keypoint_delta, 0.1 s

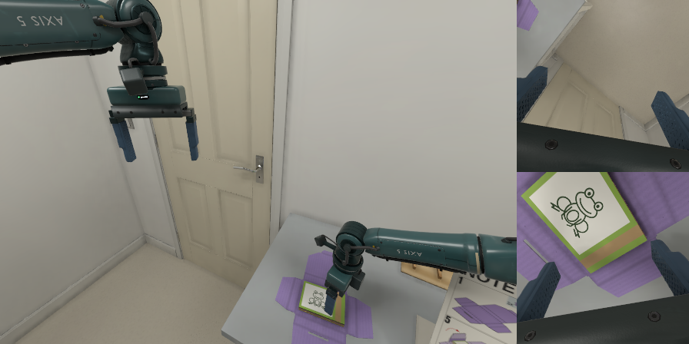R 221 560 359, 0 100 -1, 69 0 72, 96. L -185 146 371, 0 100 0, -100 0 -6, 110. Base. Camera 628, 0 45 89, 100 0 0

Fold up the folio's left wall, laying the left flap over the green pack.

R500500500 L501500500 B517533452
